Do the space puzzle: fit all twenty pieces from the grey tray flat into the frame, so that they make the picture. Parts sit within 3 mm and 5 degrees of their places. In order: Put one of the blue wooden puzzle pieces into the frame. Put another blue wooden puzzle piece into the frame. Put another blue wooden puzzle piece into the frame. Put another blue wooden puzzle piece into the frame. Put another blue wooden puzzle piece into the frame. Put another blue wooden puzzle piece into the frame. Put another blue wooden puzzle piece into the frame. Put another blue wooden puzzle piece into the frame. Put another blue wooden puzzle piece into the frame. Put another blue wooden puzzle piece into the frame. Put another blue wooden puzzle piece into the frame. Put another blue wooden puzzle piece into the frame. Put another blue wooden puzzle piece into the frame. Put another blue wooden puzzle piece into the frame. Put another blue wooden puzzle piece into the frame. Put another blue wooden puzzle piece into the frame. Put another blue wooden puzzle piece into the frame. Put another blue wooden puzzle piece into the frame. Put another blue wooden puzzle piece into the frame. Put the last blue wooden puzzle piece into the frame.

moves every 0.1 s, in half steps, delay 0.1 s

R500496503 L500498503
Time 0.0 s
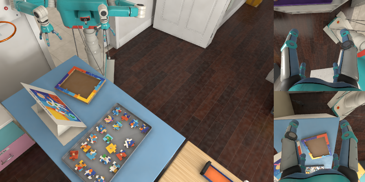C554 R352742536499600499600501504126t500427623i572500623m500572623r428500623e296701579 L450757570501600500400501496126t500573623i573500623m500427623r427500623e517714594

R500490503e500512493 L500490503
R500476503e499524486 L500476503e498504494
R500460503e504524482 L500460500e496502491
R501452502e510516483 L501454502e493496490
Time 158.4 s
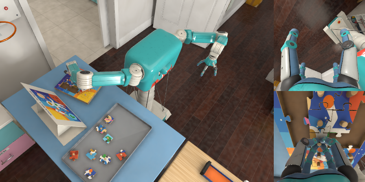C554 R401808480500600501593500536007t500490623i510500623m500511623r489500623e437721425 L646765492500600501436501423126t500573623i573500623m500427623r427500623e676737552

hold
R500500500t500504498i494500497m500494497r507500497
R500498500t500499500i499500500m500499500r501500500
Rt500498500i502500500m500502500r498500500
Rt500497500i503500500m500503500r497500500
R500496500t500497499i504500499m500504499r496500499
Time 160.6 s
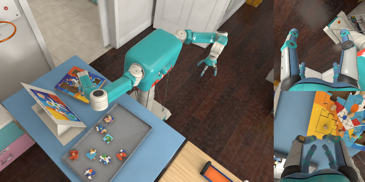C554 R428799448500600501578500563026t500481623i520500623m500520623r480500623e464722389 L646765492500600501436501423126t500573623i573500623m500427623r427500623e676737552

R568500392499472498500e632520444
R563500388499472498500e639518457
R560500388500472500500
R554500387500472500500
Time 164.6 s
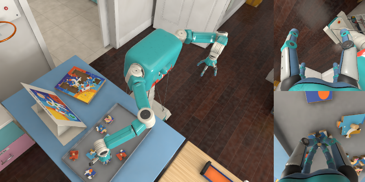C554 R467806337500600501498499600007t500490623i510500623m500511623r490500624e527739375 L646765492500600501436501423126t500573623i573500623m500427623r427500623e676737552

R497450512500498500500
R496454525500494500500
R491468549502486499500
R484484571502480499500
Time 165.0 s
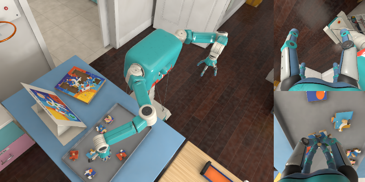C554 R466796341500600501495499600007t500490623i510500623m500511623r489500623e528732376 L646765492500600501436501423126t500573623i573500623m500427623r427500623e676737552

R479492594500474500500
R475494612500468500500e507474507
R471496624500464500500e496468505
R467496629500462500500
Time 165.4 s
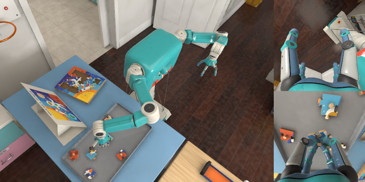C554 R462795362500600501475499597007t500490623i510500623m500511623r489500623e531727377 L646765492500600501436501423126t500573623i573500623m500427623r427500623e676737552

R464496632502462499500t500507497i490500495m500490495r511500494
R462496628502462499500t500507496i489500494m500489494r512500493
R459496628502462499500t500508496m500488494r513500493
R456496628501462502500
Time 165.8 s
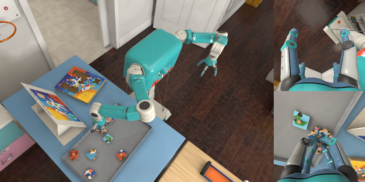C554 R455795390500600500449500586007t500490623i510500623m500511623r490500623e525722377 L646765492500600501436501423126t500573623i573500623m500427623r427500623e676737552

R453496627501462502500
R452496625502462499500
R450496625502462499500
R447498625502462499500
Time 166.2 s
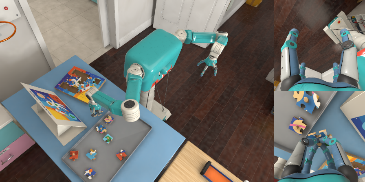C554 R446795417501600500428500569007t500490623i510500623m500511623r490500623e504720375 L646765492500600501436501423126t500573623i573500623m500427623r427500623e676737552

R444496624503460500500
R442496621501460502500
R440496619500462500500
R438496619500462500500
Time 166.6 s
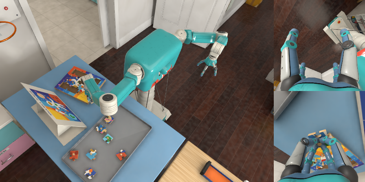C554 R434795444500600500411500547007t500490623i510500623m500511623r490500623e475719383 L646765492500600501436501423126t500573623i573500623m500427623r427500623e676737552

R435496618500462500500
R433498615502462499500
R433498610503464500500
R436500603501468502500
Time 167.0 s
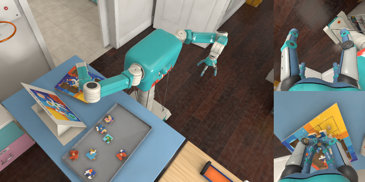C554 R421795469501600500402501520007t500490623i510500623m500511623r490500623e450720403 L646765492500600501436501423126t500573623i573500623m500427623r427500623e676737552

R443502588501472502500
R451504572501476502500
R463506554501482502500
R472508537500486500500e481502546
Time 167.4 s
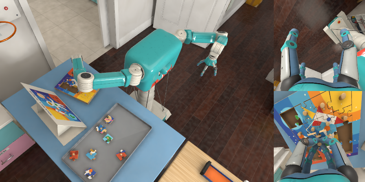C554 R410796487500600501400500500007t500490623i510500623m500511623r490500623e438722421 L646765492500600501436501423126t500573623i573500623m500427623r427500623e676737552

R482508523500492500500
R489506513501496502500
R496506505
R500506500
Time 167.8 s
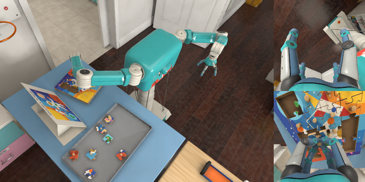C554 R406798492500600501400500495007t500490623i510500623m500511623r490500623e436722428 L646765492500600501436501423126t500573623i573500623m500427623r427500623e676737552

R500508500
R500508500
hold
R500502500
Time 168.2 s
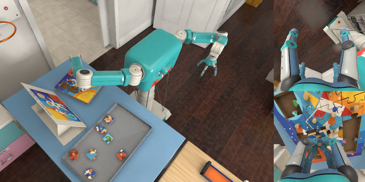C554 R406800492500600501400500495007t500490623i510500623m500511623r490500623e435723429 L646765492500600501436501423126t500573623i573500623m500427623r427500623e676737552

hold
hold
hold
R502506499
R500516497
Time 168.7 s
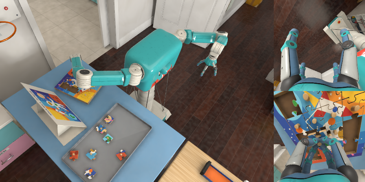C554 R407800492500600501400500495007t500490623i510500623m500511623r490500623e435723429 L646765492500600501436501423126t500573623i573500623m500427623r427500623e676737552

R500518497
R500516500
R501514502
R498512501
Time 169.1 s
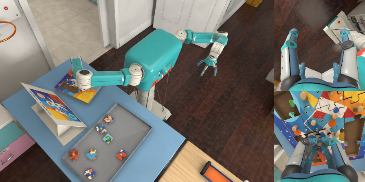C554 R407804491500600501400500495007t500490623i510500623m500511623r490500623e435724429 L646765492500600501436501423126t500573623i573500623m500427623r427500623e676737552

R498512501
R500512500
R500512500
R500510500
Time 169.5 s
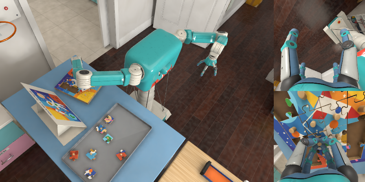C554 R407807491500600501400500495007t500490623i510500623m500511623r490500623e435726430 L646765492500600501436501423126t500573623i573500623m500427623r427500623e676737552

R500506500
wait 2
R500502500t500504498i495500497m500494497r506500497
Rt500501500i499500500m500499500r501500500
R500500500t500498500i501500500m500502500r498500500
Rt500497500i503500500m500503500r497500500
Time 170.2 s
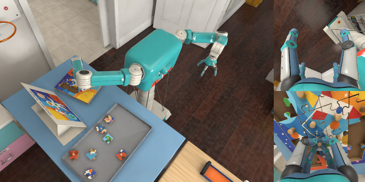C554 R407808491500600501400500495010t500489623i512500623m500512624r488500624e434726430 L646765492500600501436501423126t500573623i573500623m500427623r427500623e676737552

R498498501t500496500i504500500m500504500r496500500
R498494501t500492500i508500500m500508500r492500500
R500486500m500507500r492500500
R500478500r495500500
R500470500m500502500
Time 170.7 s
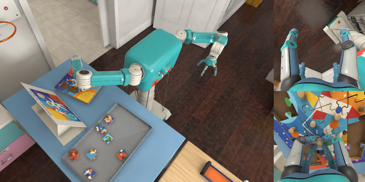C554 R407806491500600501400500495024t500482623i518500623m500519623r482500623e435726430 L646765492500600501436501423126t500573623i573500623m500427623r427500623e676737552

R502466499
R506466491
R512472479
R521482458
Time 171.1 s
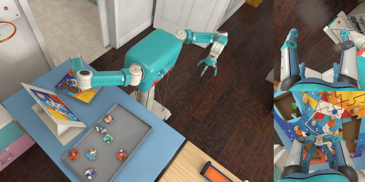C554 R407800490500600501400500495026t500481623i520500623m500520623r481500623e436723427 L646765492500600501436501423126t500573623i573500623m500427623r427500623e676737552

R532494438
R544500417
R553500403499500498500
R559500394
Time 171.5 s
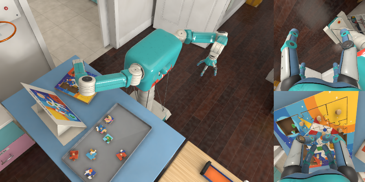C554 R415799475500600501400500495026t500481623i520500623m500520623r481500623e442721414 L645765492500600501436501423126t500573623i573500623m500427623r427500623e676737552

R560500388
R560500388
R560500388
R561500387e612498427
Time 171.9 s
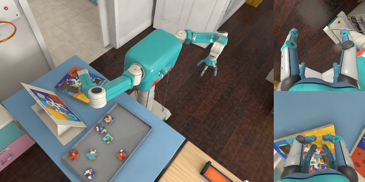C554 R428799451500600501400500495026t500481623i520500623m500520623r481500623e459719394 L646765492500600501436501423126t500573623i573500623m500427623r427500623e676737552

R561500387
R561500387
R560498385
R559498386
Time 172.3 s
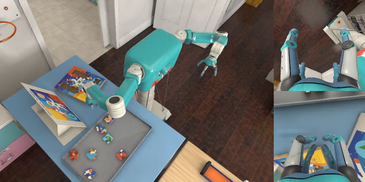C554 R441799426500600501400500495026t500481623i520500623m500520623r481500623e485718380 L646765492500600501436501423126t500573623i573500623m500427623r427500623e676737552

R560500388
R561500387
R561500387
R558500392
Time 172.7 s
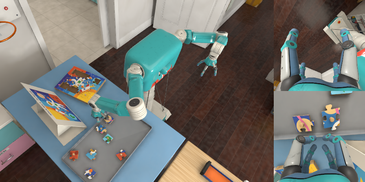C554 R453799401500600501400500495026t500481623i520500623m500520623r481500623e512716376 L646765492500600501436501423126t500573623i573500623m500427623r427500623e676737552

R552500398
R546502413
R541504426
R529504445
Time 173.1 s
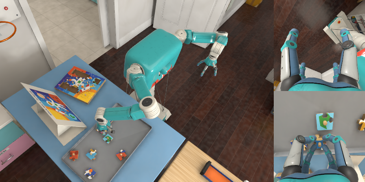C554 R464800380500600501400500495026t500481623i520500623m500520623r481500623e529717379 L646765492500600501436501423126t500573623i573500623m500427623r427500623e676737552

R519502462
R511502477
R506502488
hold
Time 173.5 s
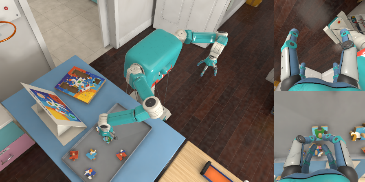C554 R468801373500600501400500495026t500481623i520500623m500520623r481500623e534719380 L646765492500600501436501423126t500573623i573500623m500427623r427500623e676737552

hold
R498498501
hold
R498500501
R497510500
R498522497
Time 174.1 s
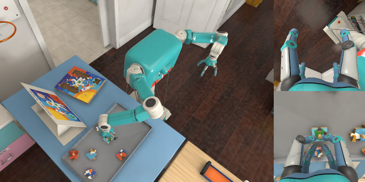C554 R468801372500600501400500495026t500481623i520500623m500520623r481500623e534719380 L646765492500600501436501423126t500573623i573500623m500427623r427500623e676737552

R498528497
R497526500t500504500i496500500m500495500r505500500
R498520501t500505500i495500500
R498514501i495500500m500494500r506500500
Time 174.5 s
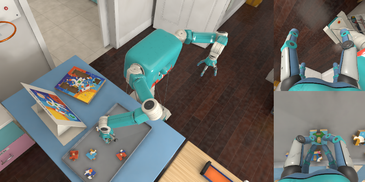C554 R468807372500600501400500495025t500481623i519500623m500519623r481500623e533722379 L646765492500600501436501423126t500573623i573500623m500427623r427500623e676737552

Rt500505500i495500500m500494500r506500500
R498500501t500505500i495500500m500494500r506500500
R500498500i495500500m500494500r506500500
Rt500505500i494500499m500494499r506500499
